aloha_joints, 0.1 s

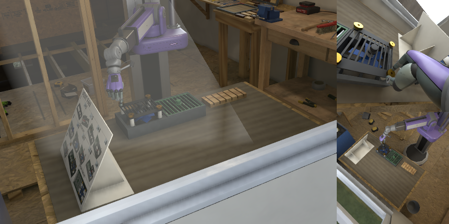R joints 31 85 93 16 -51 -27, 653 -299 120, 0 0 -100, 98 -18 0, 1, tips 18 33 121, 15 66 123, 7 33 70, -8 29 64, -17 31 56. Torso joints 691. Base. Camera 2174 -436 870, -85 20 -48, 27 96 -7
[0.541, 1.484, 0.093, 0.277, -0.888, -0.465, 0.01, 0.018, 0.033, 0.121, 0.015, 0.066, 0.123, 0.007, 0.033, 0.070, -0.008, 0.029, 0.064, -0.017, 0.031, 0.056, 0.691, 0.000, 0.000, 0.000]

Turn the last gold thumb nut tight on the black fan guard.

[0.501, 1.484, 0.086, 0.084, -0.843, -0.134, 0.00, 0.021, 0.070, 0.100, 0.024, 0.022, 0.101, 0.007, 0.032, 0.071, -0.008, 0.029, 0.063, -0.016, 0.030, 0.058, 0.691, 0.000, 0.000, 0.000]
